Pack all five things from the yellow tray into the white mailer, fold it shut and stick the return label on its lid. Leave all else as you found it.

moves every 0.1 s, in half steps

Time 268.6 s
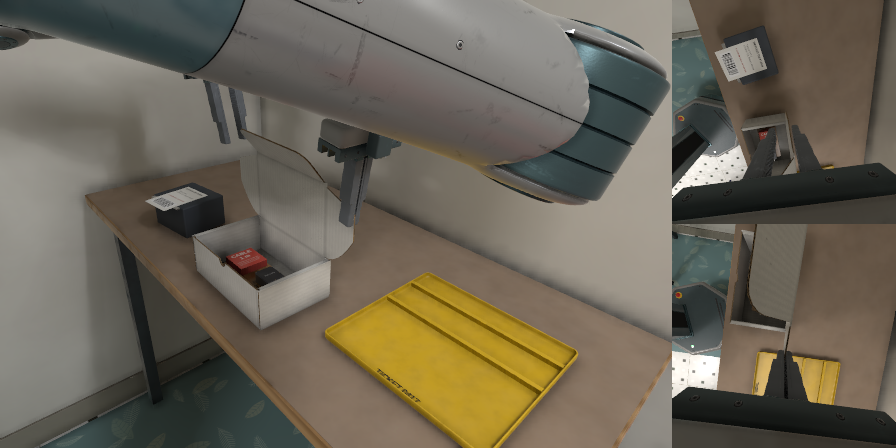C527 R512580413491599510573500568002e540514324 L455566472514599491574495568030e366508445

L510570506497498511500
L505572497
L503564494
L501544497
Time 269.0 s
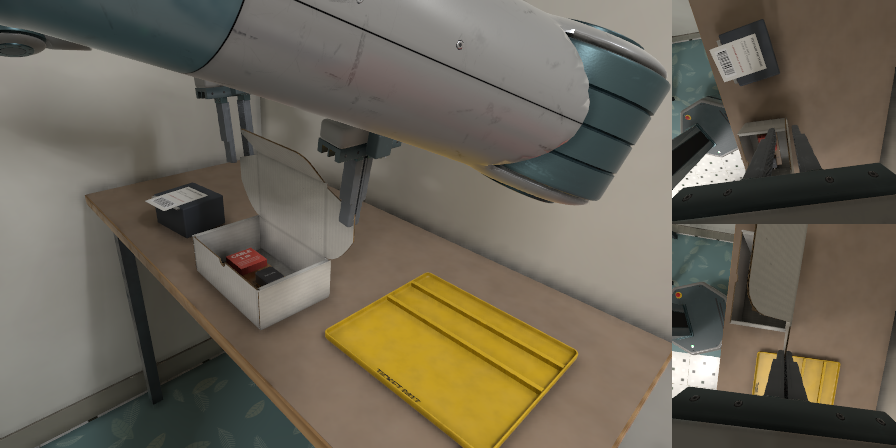C527 R512580413491599510573500568002e540514324 L456577472509599490573501568030e373511442

L501524497
hold
hold
hold
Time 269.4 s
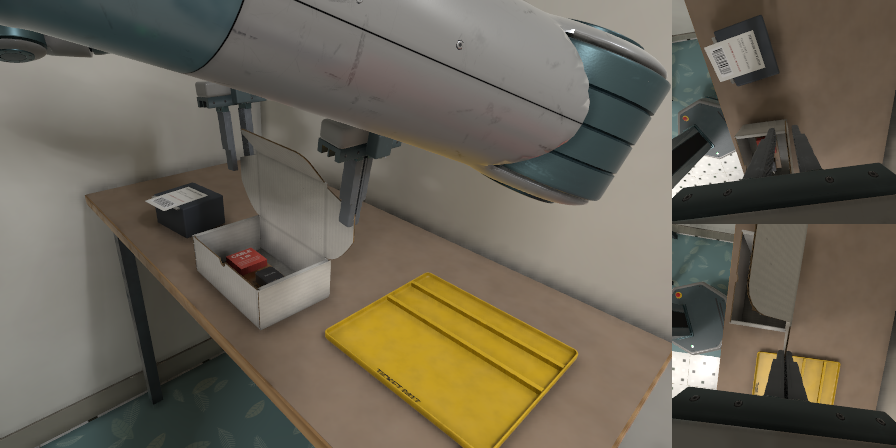C527 R512580413491599510573500568002e540514324 L457580472509599490573500568030e374513441

L497502499500500500470
hold
hold
L498500497
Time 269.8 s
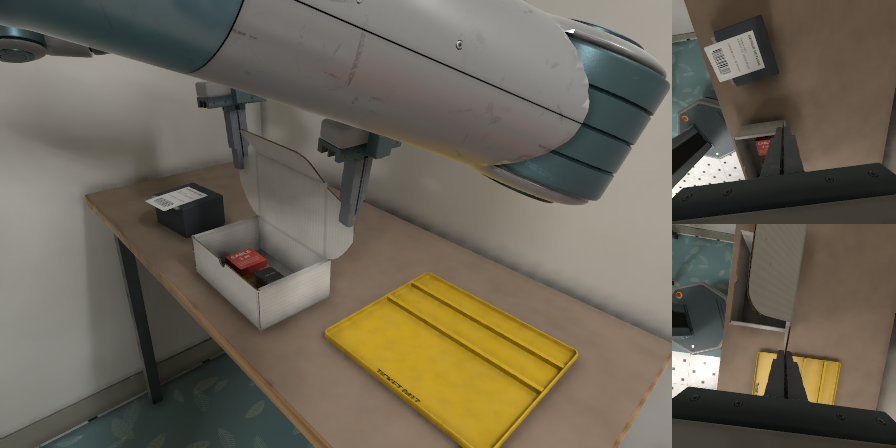C527 R512580413491599510573500568002e540514324 L457580472509599490573500568002e374513441

hold
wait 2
R494500497502508499500 L494500494500492500500
R490500494502518499500 L492500490500482500500
R485500490500530500500 L488500486500470500500
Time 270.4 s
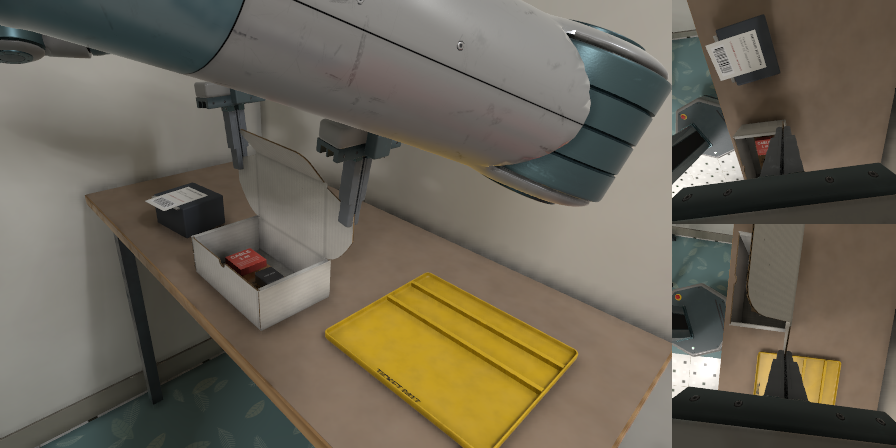C527 R511580412492599510576500565002e540514324 L456580472510599491571499571002e372514442

R482500487501538502500 L486500483500462500500
R477502488501544502500 L484502479500454500500
R475502489501548502500 L485502477498450501500
R474500490500550500500 L485502477498450501500e474514503
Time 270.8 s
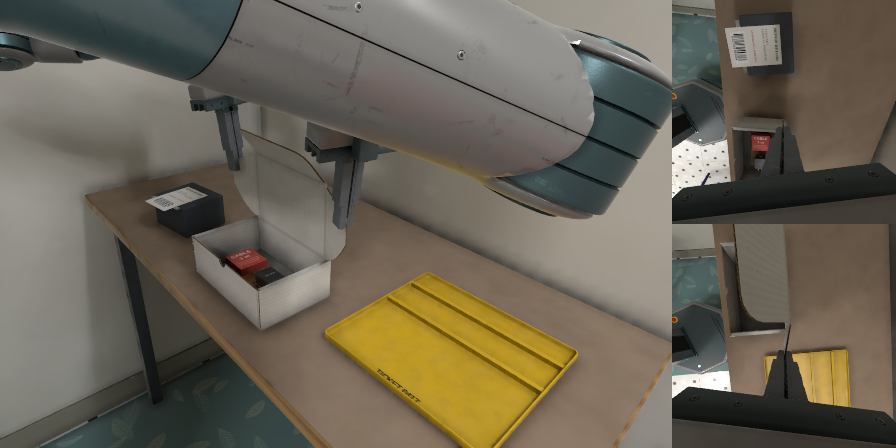C527 R509580411494599513588499547002e540516322 L454580469512599494553499585002e367517442

R472502491501552502500 L486502476498450501500e476512502
R473502492500552500500 L488500475498448501500
R471502493500550500500 L490500474499448503500
R472502495500550500500 L492500473499448503500
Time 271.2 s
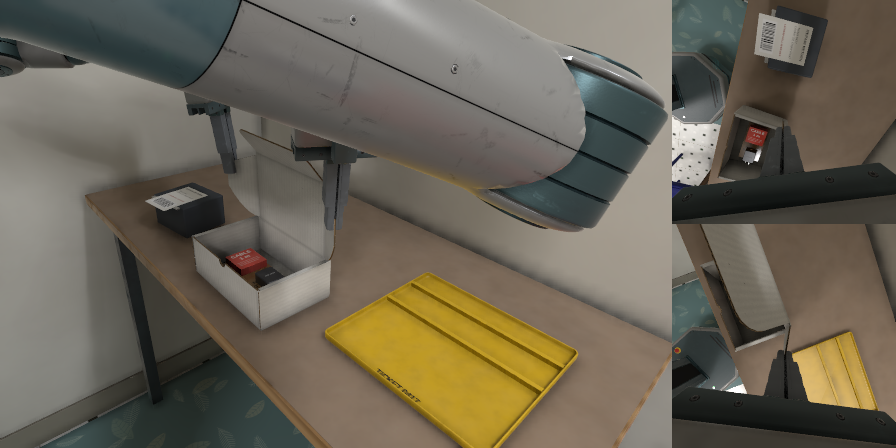C527 R505580409498599514598499520002e539518322 L453580466514599497527499596002e362519442

R471502498498550501500 L494502473499448503500
R472502499500550500500 L496502472498448501500
R470502500500550500500 L496502472498450501500
R471502502500550500500 L499502473498450501500
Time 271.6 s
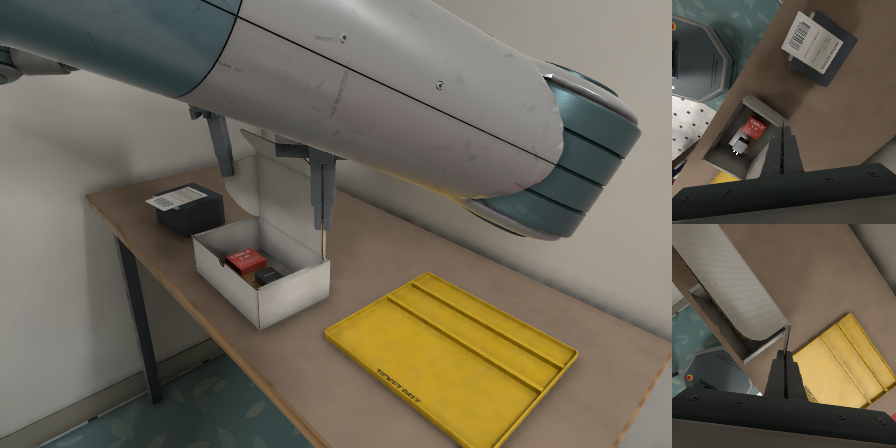C527 R501580409502599514600499492002e537521324 L452580462514599501499499600002e360523441

R471502505500552500500 L501502472499450503500
R472502507500550500500 L503502473499448503500
R472502507500550500500 L503502473498448501500
R473502508500550500500e481514531 L506502474500450500500
